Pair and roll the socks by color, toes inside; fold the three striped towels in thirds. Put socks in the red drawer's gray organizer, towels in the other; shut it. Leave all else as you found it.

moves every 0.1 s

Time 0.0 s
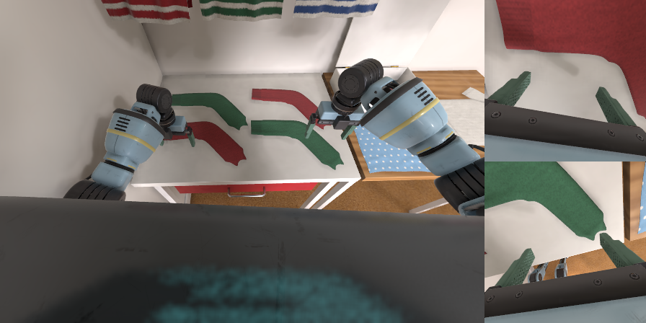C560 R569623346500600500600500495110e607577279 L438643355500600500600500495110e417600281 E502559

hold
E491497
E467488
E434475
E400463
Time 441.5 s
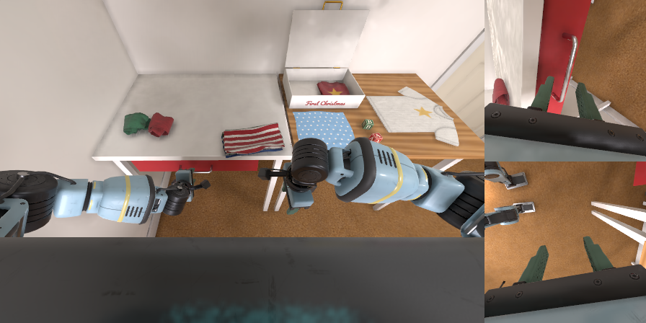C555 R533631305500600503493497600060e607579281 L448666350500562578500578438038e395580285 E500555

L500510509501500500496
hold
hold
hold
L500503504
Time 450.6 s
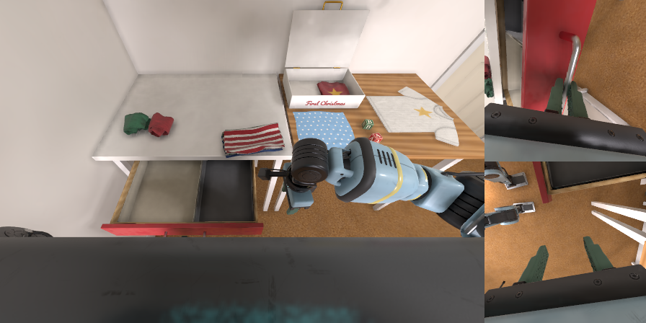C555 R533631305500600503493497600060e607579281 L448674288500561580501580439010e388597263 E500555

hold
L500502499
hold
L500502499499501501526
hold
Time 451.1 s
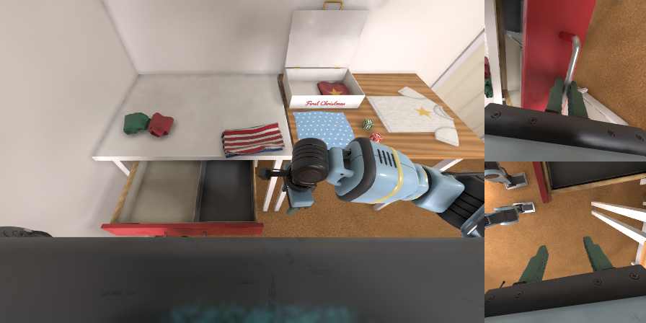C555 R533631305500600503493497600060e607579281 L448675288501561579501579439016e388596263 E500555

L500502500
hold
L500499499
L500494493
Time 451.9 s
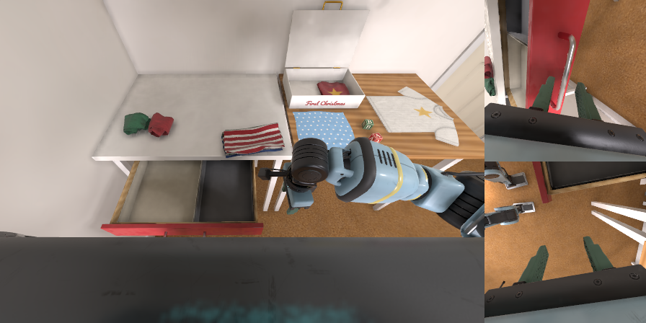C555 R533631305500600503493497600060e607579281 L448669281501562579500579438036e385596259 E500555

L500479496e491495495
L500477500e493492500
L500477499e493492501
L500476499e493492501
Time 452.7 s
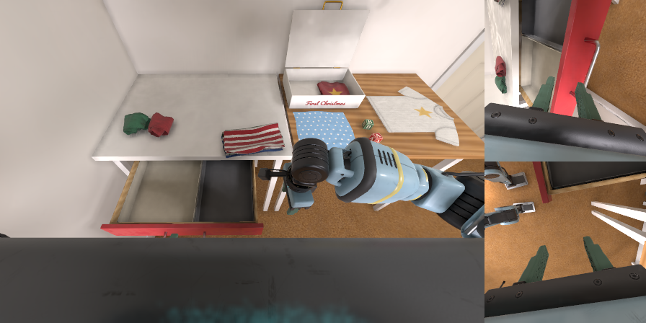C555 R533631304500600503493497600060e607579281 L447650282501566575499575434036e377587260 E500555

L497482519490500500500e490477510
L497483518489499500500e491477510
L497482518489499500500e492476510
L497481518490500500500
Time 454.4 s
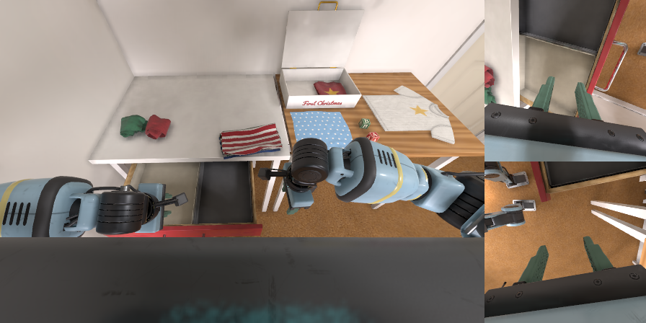C555 R533631305500600504493496600060e607579281 L444630302500590543499543410036e370563274 E500555

B530519446
B536522437
B538523432
B537522433
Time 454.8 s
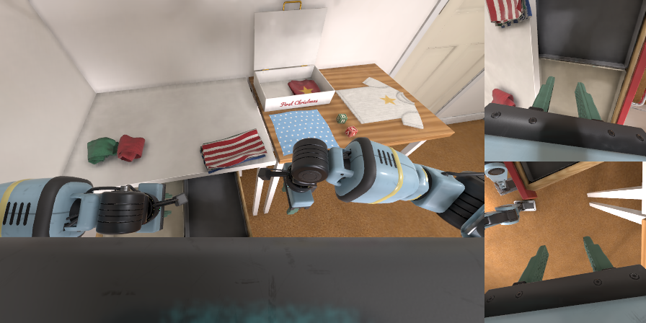C555 R533631305500600503493497600060e608579281 L444630302500591542500542409036e370562270 E500555

B534520438
B529517448
B521513461
B512507478
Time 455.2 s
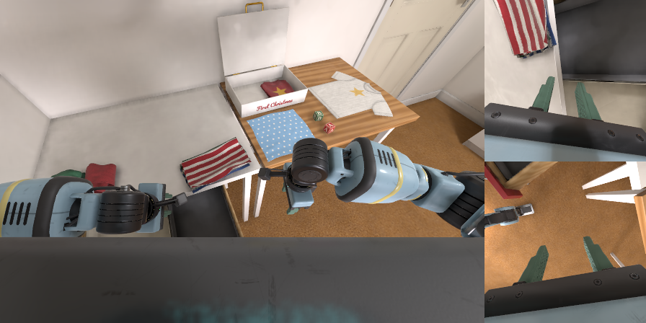C555 R533631305500600503493497600060e608579280 L444630302500591542500542409036e371562272 E500555

hold
hold
hold
hold
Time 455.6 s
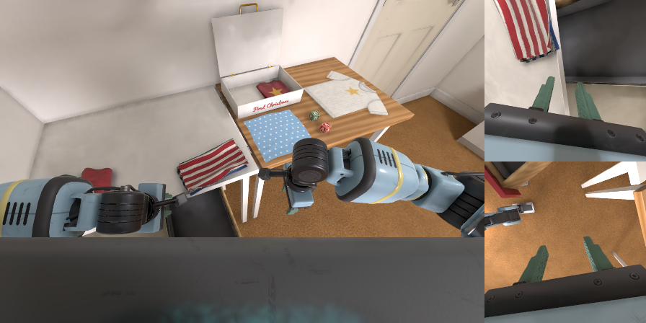C555 R533631305500600503493497600060e607579281 L444630302500591542500542409036e370562271 E500555

hold
hold
hold
L492500503498493498540
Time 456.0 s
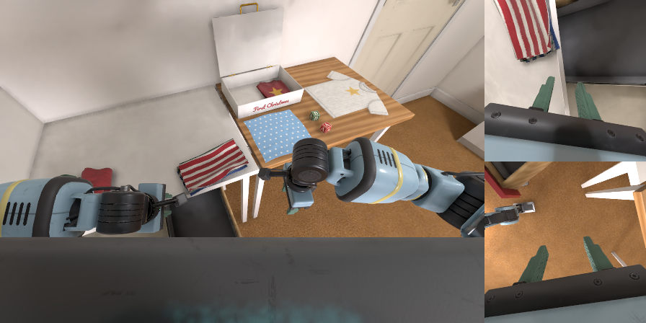C555 R533631305500600503493497600060e607579281 L444630302500591542500542409036e370562270 E500555

L483500507495486497540
L479500508494483496540
L479500508494483496540
L480500507494483496540
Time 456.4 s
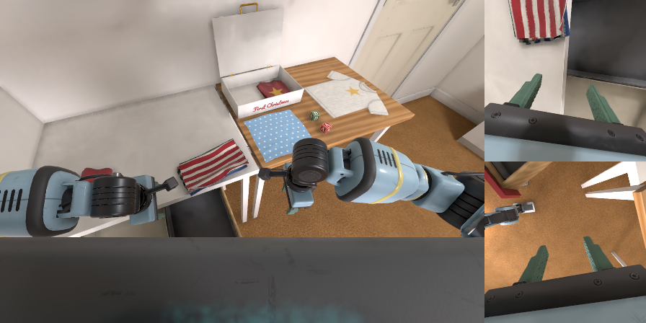C555 R533631305500600503493497600060e607579281 L437630305496594535522535409082e367560266 E500555

L480500508495482496527
L480500508495483496500
L480500507494483496500
L481500508494483496500
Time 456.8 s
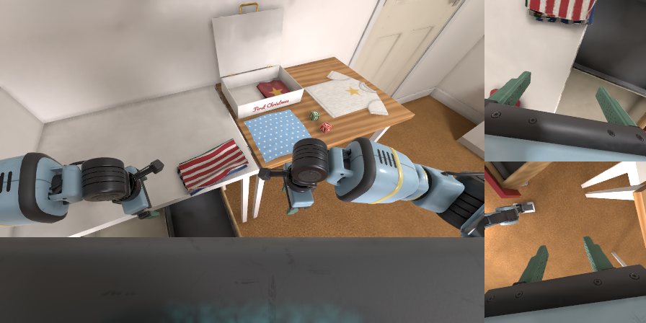C555 R533631305500600503493497600060e607579281 L428630309494597525547525415109e364558263 E500555

L481500508494483496500
L481500508495483496500
L480500508495483497500
L480500507494483497500
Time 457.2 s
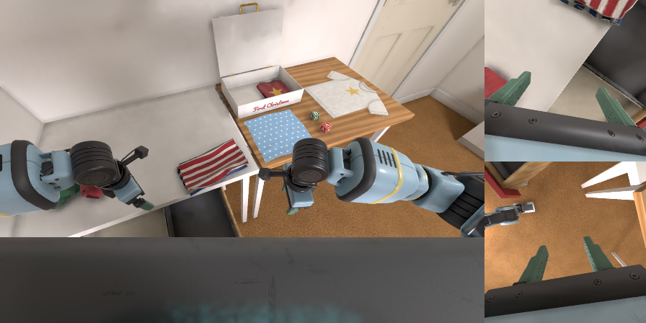C555 R533631305500600503493497600060e607579281 L420630312494599515568515429109e363556261 E500555

L481499507494483496500e498493498
L482499508495483496500
L481499508495483496500
L481501507494483496500
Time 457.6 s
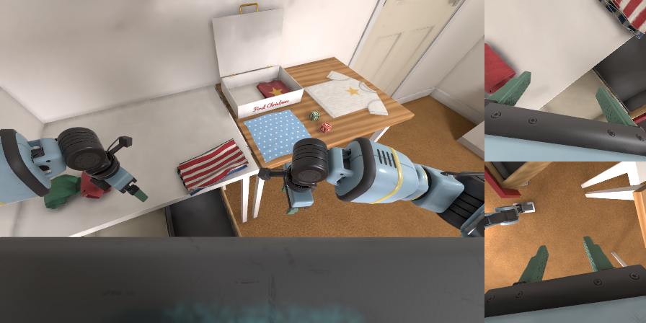C555 R533631305500600503493497600060e607579281 L412630315497600505585505448109e362554260 E500555

L481500508495483496500
L478501506497483498500
L473502504499483500500
L471503503500483500500
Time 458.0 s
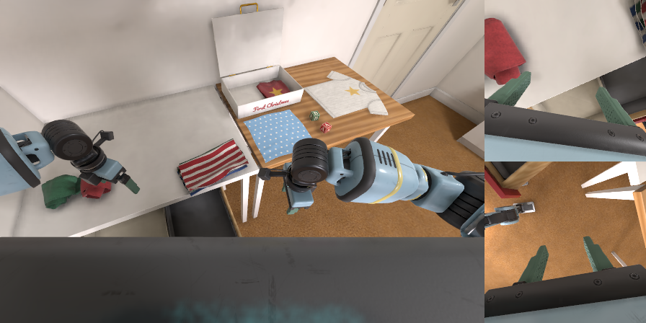C555 R533631305500600503493497600060e607579281 L402631318500600500596500471109e361554258 E500555

L471503504500483500500
L472503504500483500500
L472503504500483500500
L471503504500483500500
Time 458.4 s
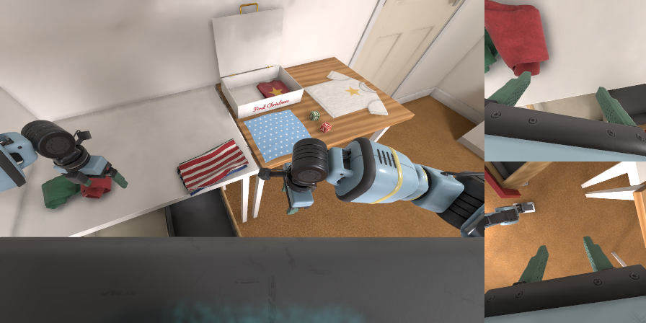C555 R533631305500600503493497600060e607579281 L390632320500600500600500496109e359553254 E500555

L471503504500483500500
L471503504500483500500
L471503504500482500500
L472503503500482500500
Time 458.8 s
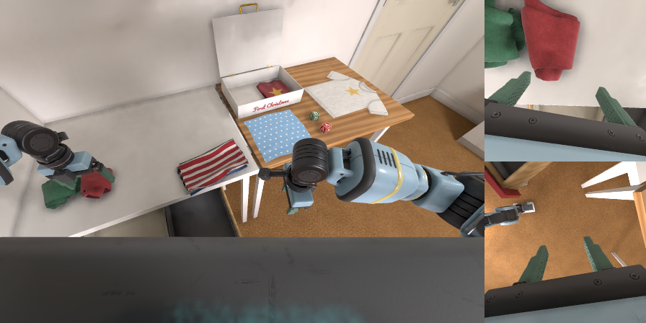C555 R533631305500600503493497600060e607579281 L379633322501600500598500519109e358553252 E500555

L474502503500484501500
L484501502500490501500
hold
L500500500
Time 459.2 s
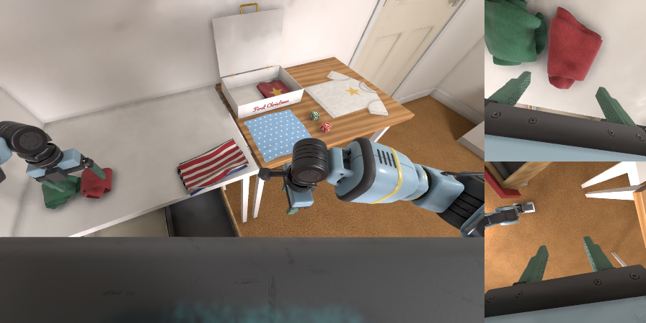C555 R533631305500600503493497600060e607579281 L370634323500600499593500538109e358553252 E500555

L500500500
L499501501e500497501
L499504504e501497504
L499507508e503502507
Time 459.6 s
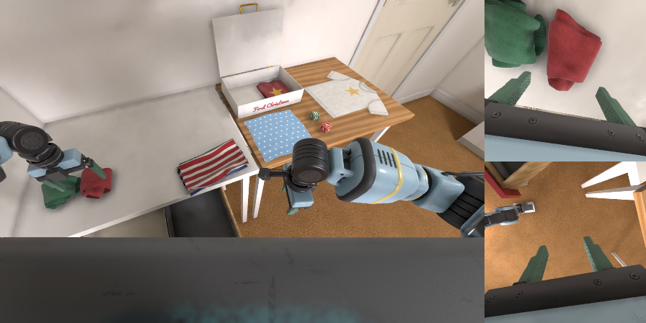C555 R533631305500600503493497600060e607579281 L370635323500600500593500538109e359552253 E500555

L499509509
L498509510
L498510510
L498510509
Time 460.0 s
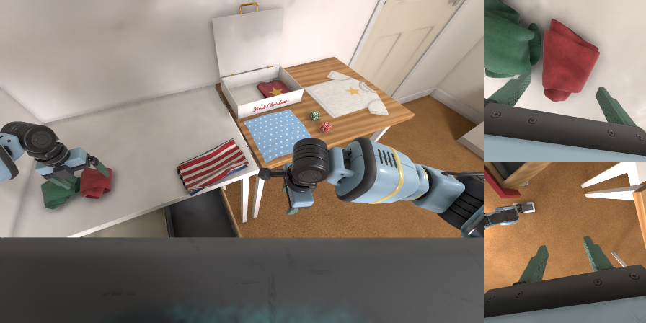C555 R533631305500600503493497600060e607579281 L369639328500600499593500537109e361555257 E500555

L498509509
L498509509
L499510507
L499511504
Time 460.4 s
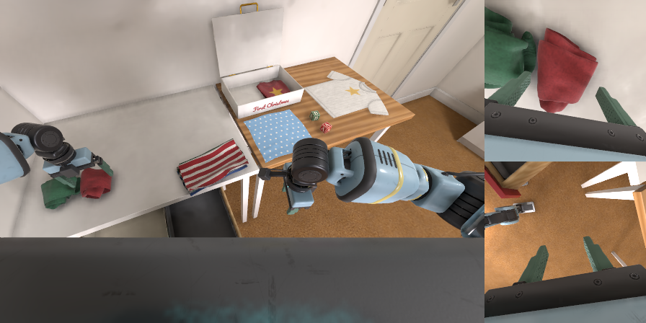C555 R533631305500600503493497600060e607579281 L369643331500600499593500537109e363557261 E500555

L499512502
L500512502
L505508503
L509504504
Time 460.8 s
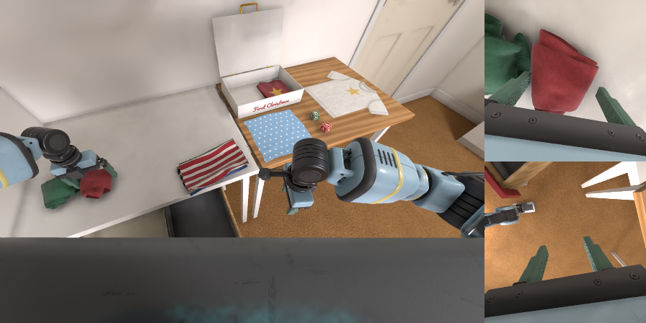C555 R533631305500600503493497600060e607579281 L370647332500600499593500537109e365560263 E500555

L511502504
L510503504
L507508503
L504512502
